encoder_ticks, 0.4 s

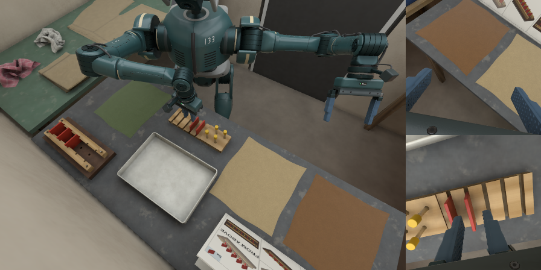R joints 111 16 -98 109 -71 82 -62, 356 1 902, 0 0 -100, -48 -88 0, 27. L joints 132 97 -96 104 88 -84 7, 422 520 1050, 67 0 -74, 0 -100 0, 110. Torso joints 265. Base. Camera 815 136 1576, -49 -9 -87, -12 99 -4
3310,2235,930,3283,1236,2978,1339,27,3552,3148,952,3233,3053,1095,2133,110,265,0,0,2048

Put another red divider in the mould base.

3285,2205,904,3281,1203,2941,1363,27,3552,3149,952,3233,3053,1095,2132,110,265,0,0,2048
